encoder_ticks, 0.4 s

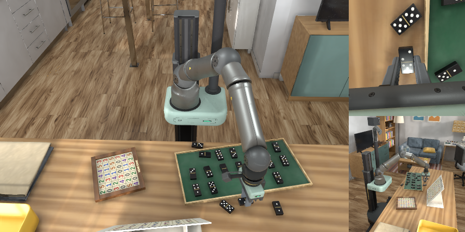R joints -33 47 -19 75 16 60 89, 622 240 43, 0 0 -100, -97 -24 -1, 24. Torso joints 410. Base. Camera 1161 41 912, -75 -7 -66, -7 100 -3
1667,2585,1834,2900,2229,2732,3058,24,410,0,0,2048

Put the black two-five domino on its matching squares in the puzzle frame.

1762,2510,1867,2982,2185,2722,2804,16,410,0,0,2048
